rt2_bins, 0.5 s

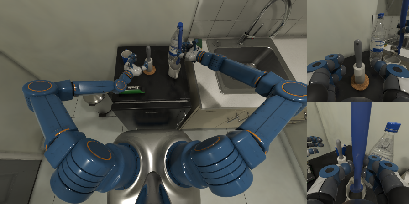R 624 -183 245, 69 68 -26, 70 -71 0, 13, tips 0 -18 115, 15 18 117, -15 17 117. L 591 62 198, 86 -50 -9, -50 -87 0, 52, tips 0 38 116, 15 -37 117, -15 -37 118. Camera 41 -2 802, 41 -1 -91, -3 -100 0

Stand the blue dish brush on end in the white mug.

0 129 129 117 130 130 130 255 128 128 128 128 128 128 128 128 128 128 128 128 128 128 128 138 128 128 128 128 128 128 128 128 128
